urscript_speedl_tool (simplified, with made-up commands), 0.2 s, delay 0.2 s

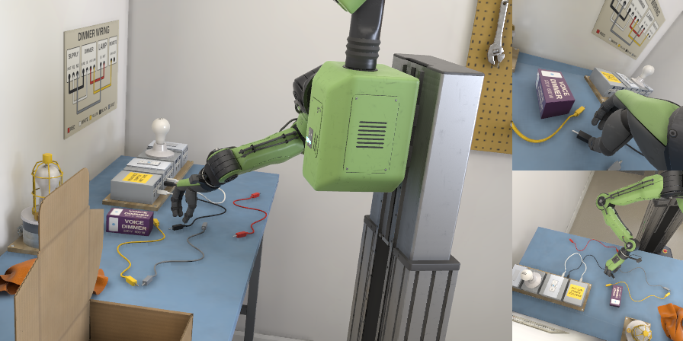R -144 662 1670, -16 98 5, -60 -14 79, 22, tips 14 29 124, 24 66 126, 6 65 126, -10 40 66. Base. Camera 701, 3 30 95, 100 -9 0

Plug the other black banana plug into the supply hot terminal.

speedl(in_tool([0.001, -0.003, 0.030, 0.04, 0.01, 0.00]), a=5)
rq_move(197)
set_thumb([0.000, 0.000, 0.000])
set_index([0.000, 0.000, 0.000])
set_middle([0.000, 0.000, 0.000])
set_ring([0.000, 0.000, 0.000])
set_base([0.000, 0.000, 0.00])
